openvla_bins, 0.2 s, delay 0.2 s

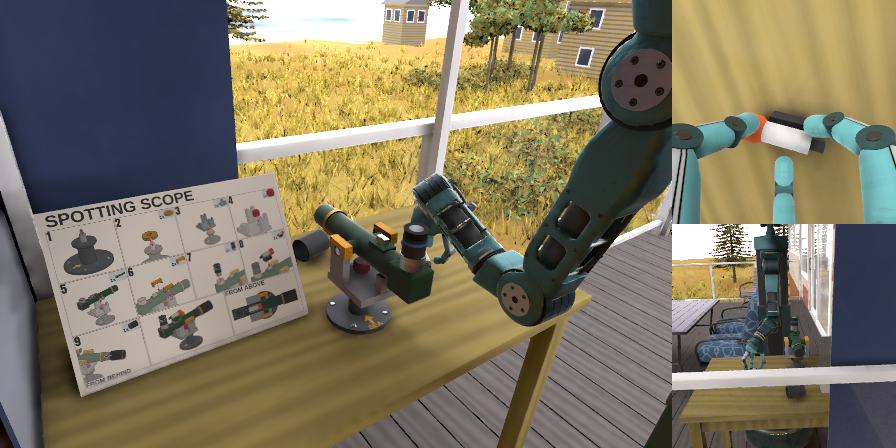R 220 69 1058, 4 75 66, -29 64 -71, 45, tips 0 -34 151, 26 15 151, -25 15 151. Base. Camera 589, 4 -89 -46

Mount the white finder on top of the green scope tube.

129 131 130 105 137 142 100 128 128 128 128 128 128 128 128 128 128 128 128
